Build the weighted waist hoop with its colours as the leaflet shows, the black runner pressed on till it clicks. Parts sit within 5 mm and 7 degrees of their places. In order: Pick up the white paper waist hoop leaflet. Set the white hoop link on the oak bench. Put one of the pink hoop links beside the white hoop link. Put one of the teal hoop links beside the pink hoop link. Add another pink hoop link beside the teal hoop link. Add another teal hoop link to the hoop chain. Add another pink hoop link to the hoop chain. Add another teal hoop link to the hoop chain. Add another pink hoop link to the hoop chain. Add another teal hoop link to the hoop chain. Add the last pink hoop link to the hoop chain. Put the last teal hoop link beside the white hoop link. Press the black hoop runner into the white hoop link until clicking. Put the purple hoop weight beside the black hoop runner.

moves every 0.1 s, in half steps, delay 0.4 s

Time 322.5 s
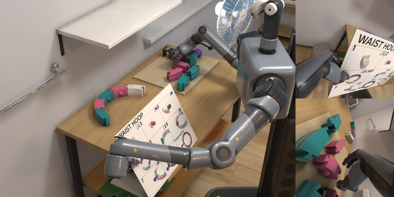C535 R541778759458579544428500431050t517513624i527580625m506580625r484580621e632765694 L486761527566550556574450456000t517461624i524448625m506447624r487447621e560730502

R500526500
R500522500
R500516500
R500510500
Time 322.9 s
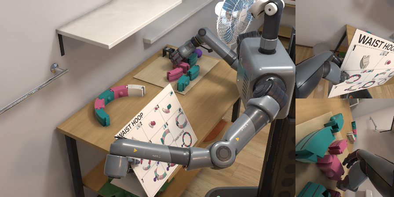C535 R541782759458579544428500431050t517513624i527580625m506580625r484580621e632766692 L486761527566550556574450456000t517461624i524448625m506447624r487447621e560730502

R501508501
hold
hold
hold
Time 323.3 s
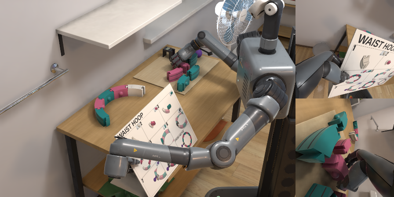C535 R541786759458579544428500431050t517513624i527580625m506580625r484580621e632766691 L486761527566550556574450456000t517461624i524448625m506447624r487447621e560730502

Rt500505500i500495500m500495500r500495500
hold
Rt500505500i500495500m500495500r500495500
Rt500504500i499495500m500495500r500495500
Rt500504500i499495500m500495500r500495500
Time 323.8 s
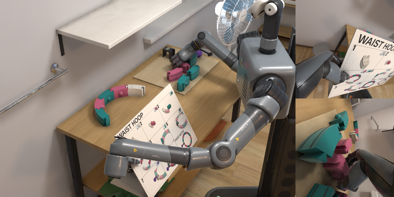C535 R541787759458579544428500431048t517514624i526579625m506579625r485579621e632767691 L486761527566550556574450456000t517461624i524448625m506447624r487447621e560730502

Rt500504500i499494500m500495500r500496500
Rt500499500i500499500m500495500r500496500
Rm500497500r500496500 Lt506468484i498522490m500506497r500505497
Rt501514497i499492498m500497498r500495500
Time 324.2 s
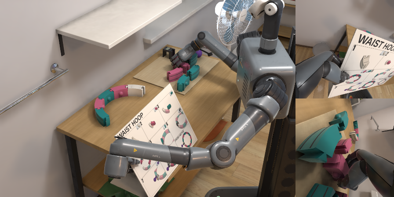C535 R541787759458579544428500431036t517519624i526572625m506572625r485572621e632767691 L486761527566550556574450456000t517461624i524448625m506447624r487447621e560730502

R500500500t502528493i499485496m500495497
Rt503536488i498480494m500491496
Rt503533489
R500488500t504533489i498479494m500489497r500498500
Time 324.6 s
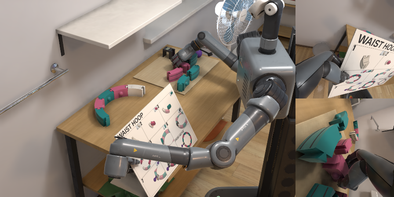C535 R541787759458579544428500431034t517519624i526571625m506569625r486567621e632767691 L486761527566550556574450456000t517461624i524448625m506447624r487447621e560730502

R500466500
R501444499
R501424499 Lr500504498
R489422483497498497500e488490522
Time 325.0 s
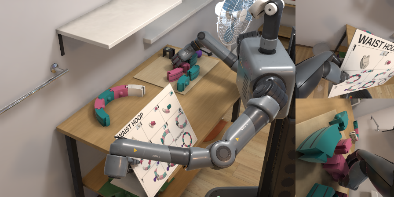C535 R541786759458579544428500431032t516522623i526570625m506571624r486565621e632766691 L486761527566550556574449456000t517461624i524448625m506447624r487447621e560730502

R467438454492498494500
R453456428489496491500t505533489r500495498
R451470417489496488500
R457480411490496490500
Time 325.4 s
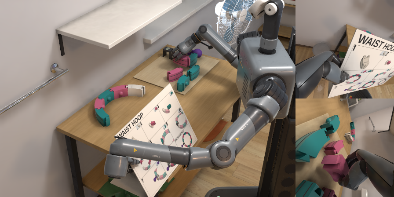C535 R540771757458580543428500430032t516522623i526570625m506571625r486565621e631764696 L486761527566550556574449456000t517461624i524448625m506447624r487446621e560730502

R464488407490496490500
R468490406490496493500
R470492405492494494500e479510490
R468494403493494493500
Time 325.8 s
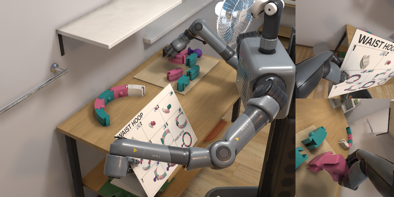C535 R531764739464586536430500428031t517522623i526570625m506570625r486564620e627764698 L486761527566550556574449456000t517461624i524448625m506447624r487446621e560730502

R465494403493496493500
R462496406493496496500
R458498407494494497500
R455498410e456508492
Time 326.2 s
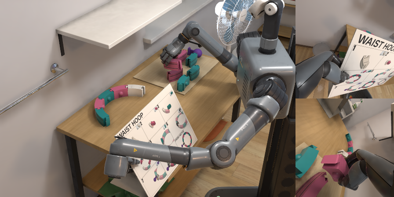C535 R524763718468590530433500426031t517522623i526570625m506570625r486564620e622765697 L486761527566550556574449456000t517461624i524448625m506447624r487446621e560730502

R450498413499496499500e449508490
R445500414497494500500
R442502417497494500500t506533489r500497499
R440502419499496501500
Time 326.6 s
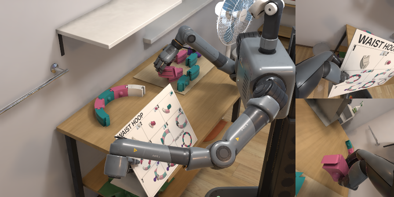C535 R516762700470592526435500424031t517522623i526570625m506570625r486564620e617766696 L486761527566550556574449456000t517461624i524448625m506447624r487446621e560730502

R435502421501496504500
R434504422501494504500
R432506426501494504500e436496473
R428506430503496506500e437496469
